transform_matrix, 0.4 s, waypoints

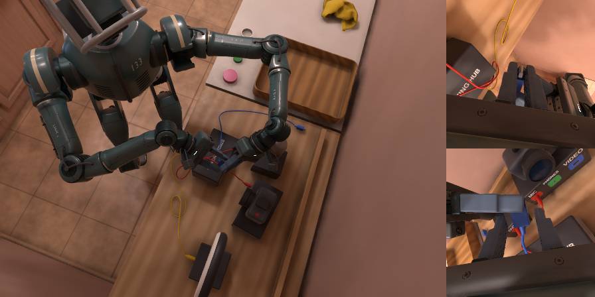R 474 216 209, 50 64 -59, 37 -77 -53, 38. L 496 228 212, 16 -80 -58, -8 -60 80, 11. Base. Camera 724 80 1171, -29 16 -94, 34 94 5
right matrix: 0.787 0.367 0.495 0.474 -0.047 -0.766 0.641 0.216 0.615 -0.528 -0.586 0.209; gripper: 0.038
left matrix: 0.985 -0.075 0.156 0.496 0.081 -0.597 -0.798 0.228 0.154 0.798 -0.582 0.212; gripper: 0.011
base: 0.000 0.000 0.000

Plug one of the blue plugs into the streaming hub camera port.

right matrix: 0.787 0.360 0.501 0.474 -0.054 -0.769 0.637 0.216 0.615 -0.529 -0.585 0.209; gripper: 0.000
left matrix: 0.985 -0.075 0.156 0.496 0.081 -0.597 -0.798 0.228 0.153 0.799 -0.582 0.213; gripper: 0.000
